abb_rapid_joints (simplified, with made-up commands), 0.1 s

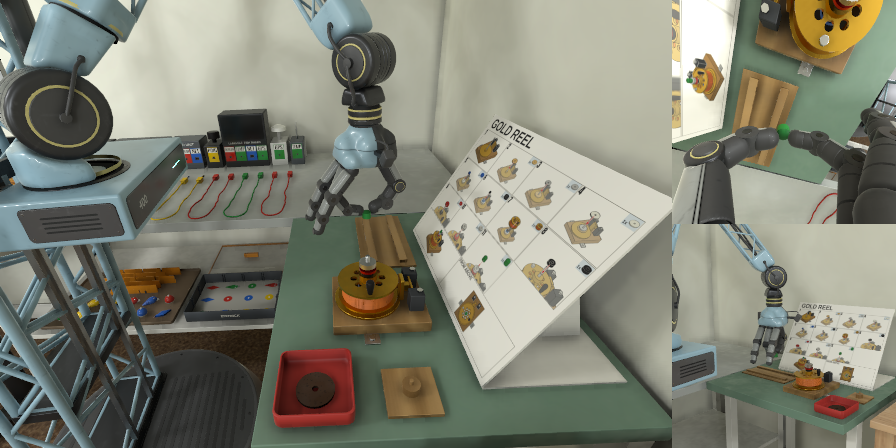R joints -39 34 -49 126 44 38 128, 570 -19 103, 1 0 -100, -99 -16 -1, 10, tips 0 -18 158, 30 106 170, 0 15 160, -30 106 170. Torso joints 485. Camera 444 -643 420, 9 88 -47, 99 -12 -4
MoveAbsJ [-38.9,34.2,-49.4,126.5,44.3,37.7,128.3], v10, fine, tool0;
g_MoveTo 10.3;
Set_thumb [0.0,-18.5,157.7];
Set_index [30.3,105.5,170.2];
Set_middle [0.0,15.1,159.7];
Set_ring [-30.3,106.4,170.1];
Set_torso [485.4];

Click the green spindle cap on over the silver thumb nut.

MoveAbsJ [-33.8,32.7,-50.2,126.9,41.6,38.1,121.6], v300, fine, tool0;
g_MoveTo 0.0;
Set_thumb [0.0,-16.3,156.2];
Set_index [30.3,105.6,170.1];
Set_middle [0.0,10.8,157.6];
Set_ring [-30.3,106.4,170.0];
